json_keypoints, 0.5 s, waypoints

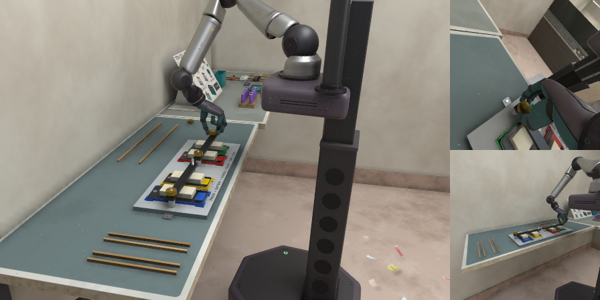R 368 -16 65, 0 0 -100, -81 -58 1, 20, tips 15 29 124, 23 64 125, 5 64 125, -10 43 56, -22 42 51. Base. Camera -136 1280 573, 30 -87 -39, -94 -33 1
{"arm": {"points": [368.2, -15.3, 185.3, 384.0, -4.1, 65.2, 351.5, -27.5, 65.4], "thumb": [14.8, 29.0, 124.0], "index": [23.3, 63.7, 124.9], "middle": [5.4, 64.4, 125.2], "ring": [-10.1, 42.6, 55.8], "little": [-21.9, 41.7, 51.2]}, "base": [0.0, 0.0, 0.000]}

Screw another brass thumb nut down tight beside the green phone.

{"arm": {"points": [367.4, -16.6, 185.7, 378.5, -12.9, 65.7, 354.9, -21.0, 65.8], "thumb": [18.9, 62.5, 109.7], "index": [20.9, 48.2, 119.1], "middle": [5.6, 48.4, 118.2], "ring": [-10.2, 42.8, 55.4], "little": [-21.5, 41.7, 51.2]}, "base": [0.0, 0.1, 0.000]}
